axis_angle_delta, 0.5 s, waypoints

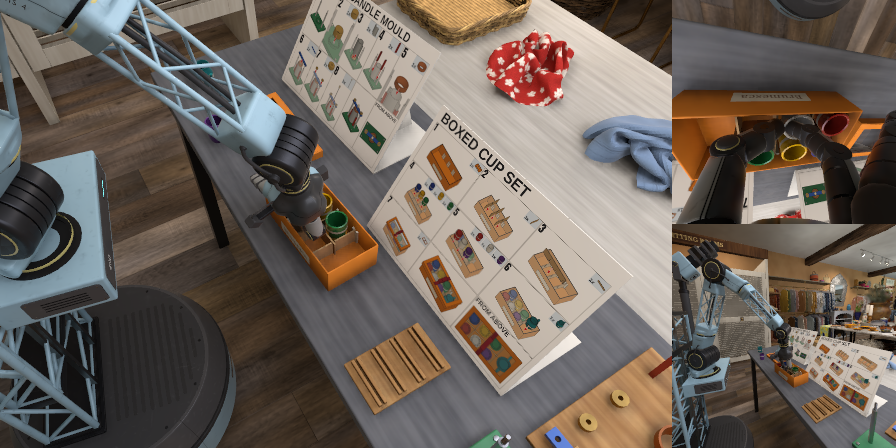R 557 -110 67, 12 25 -96, -29 93 21, 0, tips 0 -11 175, 30 126 155, 0 11 177, -30 126 155. Base. Camera 415 -714 863, 20 57 -80, 94 -33 0

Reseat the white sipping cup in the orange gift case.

position: 0.0 0.0 2.5; thumb: 0.0 0.9 -0.3; index: 0.0 0.0 0.0; middle: 0.0 -1.5 -0.7; ring: 0.0 -0.1 0.1
base: 0.0 0.0 0.0
